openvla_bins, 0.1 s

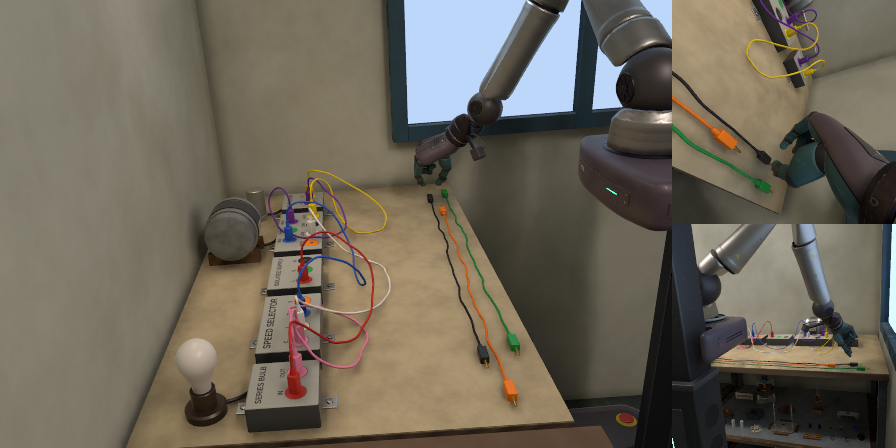R 233 -104 1502, 8 64 77, -100 7 6, 11, tips 16 29 124, 15 65 125, 6 44 74, -10 40 66, -21 39 59. Base. Camera 580, -8 -91 -40

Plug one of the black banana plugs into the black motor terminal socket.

128 130 130 132 127 129 30 128 128 128 128 128 128 128 128 128 128 128 128 128 128 128 128 128 128
